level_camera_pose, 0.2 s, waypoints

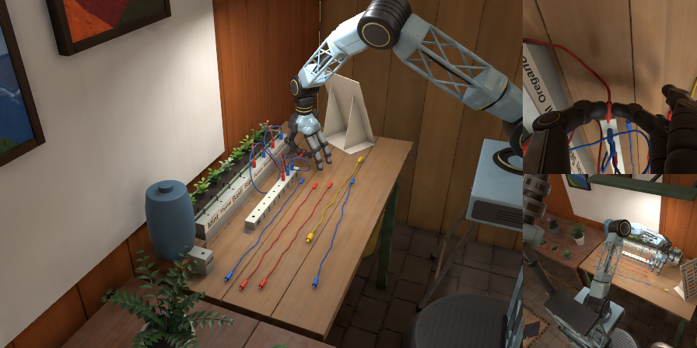R 127 894 1631, -1 100 -3, 79 -1 -61, 4, tips 0 -16 157, 30 96 176, 0 11 160, -30 95 177. Base. Camera 1750, -2 51 86, 100 3 0
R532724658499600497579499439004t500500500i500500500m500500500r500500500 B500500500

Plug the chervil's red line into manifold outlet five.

R532712658497600501582504443000t500512493m500480488
